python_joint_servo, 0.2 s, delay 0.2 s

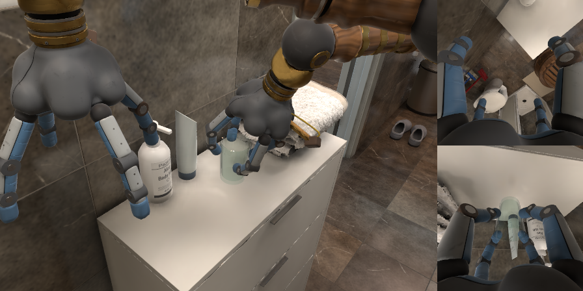R joints 39 78 -92 105 56 -79 16, 771 -108 118, 41 5 -91, 56 78 29, 62, tips 0 -41 178, 40 -1 178, 1 40 178, -41 0 179. L joints -42 91 83 82 -90 -97 49, 786 209 248, 0 0 -100, 0 -100 0, 195, tips 0 110 179, 110 0 179, 0 -110 179, -110 0 179. Torso joints 265. Camera 401 393 565, 52 -63 -57, -75 -66 3
right.servo_j([0.676, 1.360, -1.602, 1.833, 0.984, -1.385, 0.284])
right.gripper.move(0.062)
right.move_thumb(0.000, -0.041, 0.178)
right.move_index(0.040, -0.001, 0.178)
right.move_middle(0.001, 0.040, 0.178)
right.move_ring(-0.041, 0.000, 0.179)
left.servo_j([-0.727, 1.589, 1.454, 1.435, -1.572, -1.686, 0.861])
left.gripper.move(0.195)
left.move_thumb(0.000, 0.110, 0.179)
left.move_index(0.110, 0.000, 0.179)
left.move_middle(0.000, -0.110, 0.179)
left.move_ring(-0.110, 0.000, 0.179)
torso.move(0.265)

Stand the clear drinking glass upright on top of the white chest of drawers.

right.servo_j([0.630, 1.319, -1.633, 1.872, 0.924, -1.410, 0.371])
right.gripper.move(0.047)
right.move_thumb(0.000, -0.029, 0.174)
right.move_index(0.022, 0.000, 0.172)
right.move_middle(0.000, 0.022, 0.172)
right.move_ring(-0.023, 0.000, 0.172)
left.servo_j([-0.728, 1.589, 1.454, 1.436, -1.572, -1.686, 0.862])
